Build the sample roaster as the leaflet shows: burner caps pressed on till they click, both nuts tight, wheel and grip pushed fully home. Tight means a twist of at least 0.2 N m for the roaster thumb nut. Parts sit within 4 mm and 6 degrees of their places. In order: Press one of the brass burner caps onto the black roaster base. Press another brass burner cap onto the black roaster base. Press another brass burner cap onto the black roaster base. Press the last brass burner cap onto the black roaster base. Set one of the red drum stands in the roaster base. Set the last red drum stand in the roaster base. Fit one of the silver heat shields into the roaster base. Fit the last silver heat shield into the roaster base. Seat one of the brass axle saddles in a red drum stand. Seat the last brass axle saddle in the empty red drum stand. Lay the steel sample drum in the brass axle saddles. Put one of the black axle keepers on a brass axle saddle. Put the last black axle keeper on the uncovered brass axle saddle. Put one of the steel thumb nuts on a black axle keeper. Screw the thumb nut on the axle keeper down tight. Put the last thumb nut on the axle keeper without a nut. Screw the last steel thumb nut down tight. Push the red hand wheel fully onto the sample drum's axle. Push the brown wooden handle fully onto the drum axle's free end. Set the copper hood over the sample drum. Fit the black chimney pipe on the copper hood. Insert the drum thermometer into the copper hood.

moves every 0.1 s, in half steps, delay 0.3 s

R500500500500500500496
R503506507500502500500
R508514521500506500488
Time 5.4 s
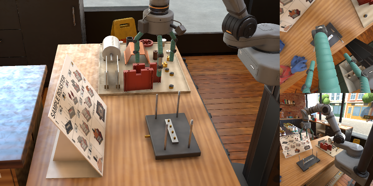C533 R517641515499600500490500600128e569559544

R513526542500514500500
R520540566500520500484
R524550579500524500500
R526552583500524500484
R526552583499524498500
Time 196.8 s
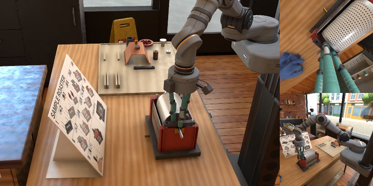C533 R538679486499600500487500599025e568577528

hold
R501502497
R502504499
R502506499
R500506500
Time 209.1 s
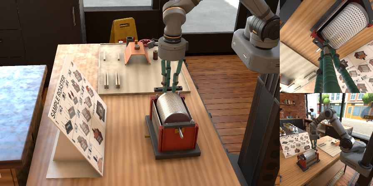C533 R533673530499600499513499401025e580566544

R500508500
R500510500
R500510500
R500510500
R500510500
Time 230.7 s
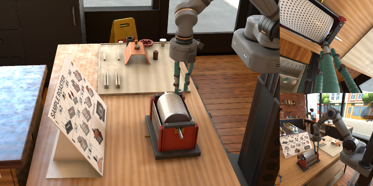C533 R543674533500600500400500494029e588564544

R500500500500390500500
R500502500500424500500
R500502500500456500500
R500502500499470498500
R500502500499474498500
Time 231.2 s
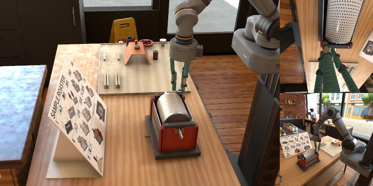C533 R543675533500600500456500410029e587563544

R500504500500476500500
R500504500498474501500
R500504500498474501500e491492504
R500504500500474500500e477480506
R498502501500478500500e472478511
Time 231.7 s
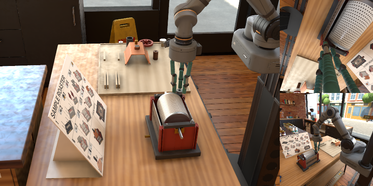C533 R543675533501600500483500401029e586563545

R499502503
hold
hold
hold
hold
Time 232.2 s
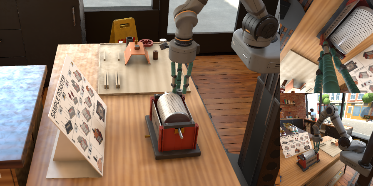C533 R543676533500600500501500400029e582559546

hold
R497500499
hold
R498500501
hold
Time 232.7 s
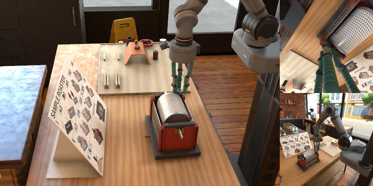C533 R544676533500600500501500400029e581560546

hold
R500500500500500500486
hold
R500500500
hold
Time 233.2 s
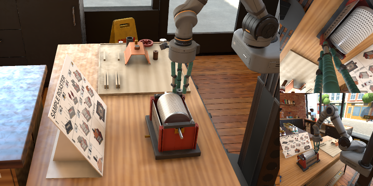C533 R543676533500600500501500400029e581560546

hold
hold
R498500501500506500500
R498500501502544499500
R498500501503590501500
